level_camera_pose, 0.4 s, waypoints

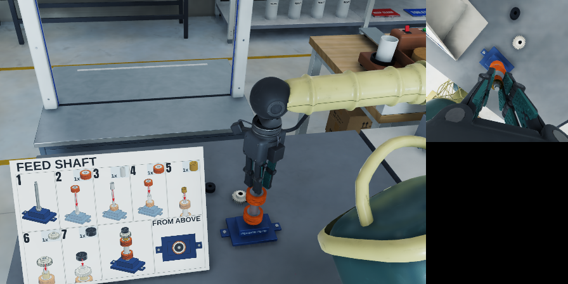R 137 666 719, 0 100 0, 79 0 62, 19. Base. Camera 850, 3 61 79, 100 -4 0
R534667430500600500579500562019 B500500500

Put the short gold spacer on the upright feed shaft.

R534671430500600500579500562011
